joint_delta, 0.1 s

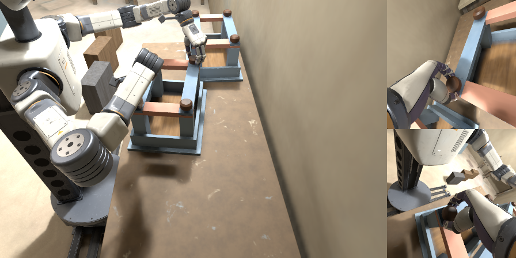R joints 109 64 -96 124 135 -74 -58, 346 -166 220, -1 0 -100, -43 91 0, 39, tips 16 20 124, 24 73 126, 7 74 125, -10 40 60, -21 40 54. L joints 81 27 -61 83 85 -77 -11, 612 49 221, 0 0 -100, -46 89 0, 39, tips 15 -20 124, 24 -74 125, 6 -74 125, -10 -40 59, -21 -39 54. Torso joints 549. Camera 380 -898 821, 16 67 -73, 97 -24 -1

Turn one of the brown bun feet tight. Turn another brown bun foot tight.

R551567466574405605737485t500510498i499492499m500492498r500501497l500501498 L506448523369619413205485t500490498i499508499m500506499r500499498l500499498
